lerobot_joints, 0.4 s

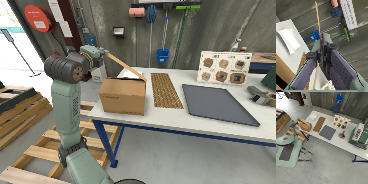R joints -43 66 19 123 128 81 -82, 767 52 353, 94 -33 0, -13 -39 91, 1. Torso joints 608. Base. Head -12 35. Camera 242 -19 455, 80 -17 -57, -21 -98 0
{"j1.pos": -43.4, "j2.pos": 65.7, "j3.pos": 18.9, "j4.pos": 122.8, "j5.pos": 127.8, "j6.pos": 80.6, "j7.pos": -81.6, "grip.pos": 1, "t1.pos": 608.1, "forward.pos": 0.0, "left.pos": 0.0, "turn_left.pos": 0.0, "pan.pos": -11.9, "tilt.pos": 34.9}

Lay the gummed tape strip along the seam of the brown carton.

{"j1.pos": -44.1, "j2.pos": 48.9, "j3.pos": 16.3, "j4.pos": 125.4, "j5.pos": 127.6, "j6.pos": 76.3, "j7.pos": -87.3, "grip.pos": 0, "t1.pos": 608.2, "forward.pos": 0.0, "left.pos": 0.1, "turn_left.pos": 0.0, "pan.pos": -12.0, "tilt.pos": 34.9}
